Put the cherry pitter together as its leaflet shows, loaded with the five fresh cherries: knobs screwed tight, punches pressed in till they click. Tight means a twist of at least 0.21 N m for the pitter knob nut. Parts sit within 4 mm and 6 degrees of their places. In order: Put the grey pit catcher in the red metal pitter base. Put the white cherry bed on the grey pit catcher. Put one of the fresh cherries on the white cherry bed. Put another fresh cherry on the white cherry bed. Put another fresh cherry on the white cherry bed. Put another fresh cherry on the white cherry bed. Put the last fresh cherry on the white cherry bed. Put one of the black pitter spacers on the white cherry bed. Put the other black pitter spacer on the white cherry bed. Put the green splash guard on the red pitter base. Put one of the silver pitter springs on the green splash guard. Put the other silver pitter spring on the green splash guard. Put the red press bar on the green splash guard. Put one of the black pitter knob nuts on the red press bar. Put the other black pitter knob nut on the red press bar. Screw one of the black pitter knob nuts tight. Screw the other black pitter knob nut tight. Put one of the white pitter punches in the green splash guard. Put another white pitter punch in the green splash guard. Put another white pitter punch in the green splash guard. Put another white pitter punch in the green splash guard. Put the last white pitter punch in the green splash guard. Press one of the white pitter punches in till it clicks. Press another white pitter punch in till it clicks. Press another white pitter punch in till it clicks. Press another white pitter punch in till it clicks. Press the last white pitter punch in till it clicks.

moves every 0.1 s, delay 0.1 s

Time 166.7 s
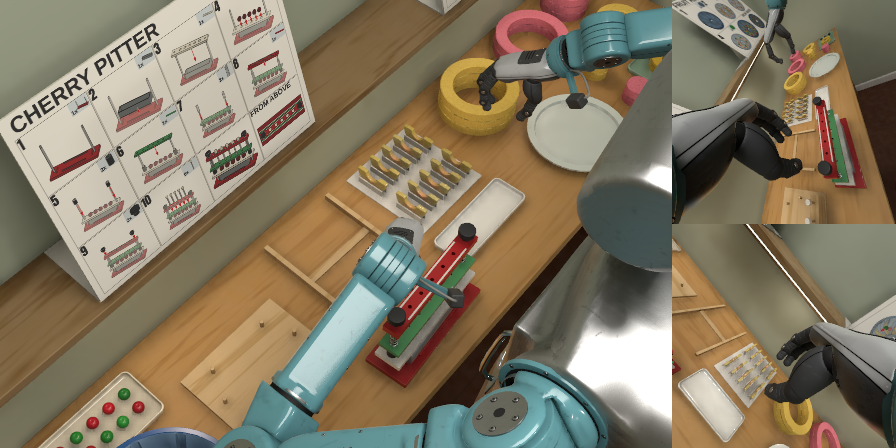C555 R575769503494600503412493546041t515519625i524575625m507575626e670706483 L528766421501600507484507402038t515479624i524426625m506427625e483739336

hold
hold
hold
L500499500
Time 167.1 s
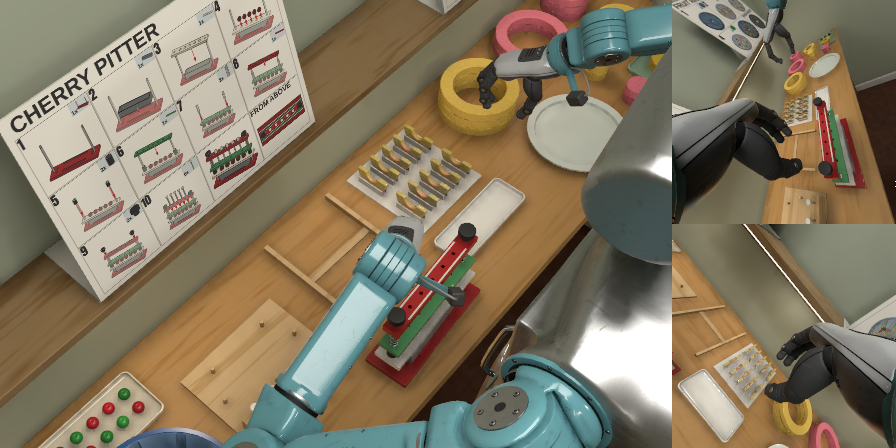C555 R575768503494600503412493546041t515519625i524575625m507575626e669705483 L528766421501600507484507402038t515479624i524426625m506427625e484739335

R499500498500499500500t500502500m500499500
R497505491500497500500i500498500 L500503500500496500500
R493510481499495499500 L500508500499492500500
R489517471499491499500m500499500 L500512500499488500500
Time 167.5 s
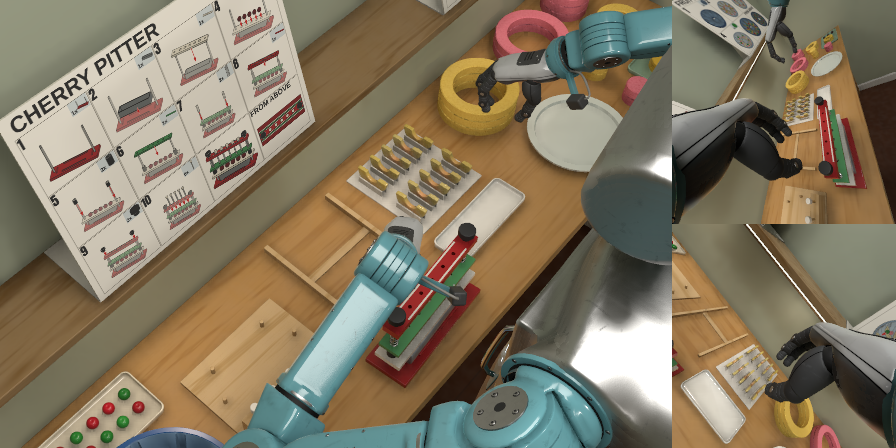C555 R574770500494600503410493544039t515520625i524574625m507574625e669705483 L528767421501600507488507401038t515479624i524426625m506427625e485740335

R486521464499489499500 L500514501499485500500
R485523459499488498500 L500516501499483500500
R485524457500487498500 L501517500499483500500
R484524457500487498500 L500517500499483500500
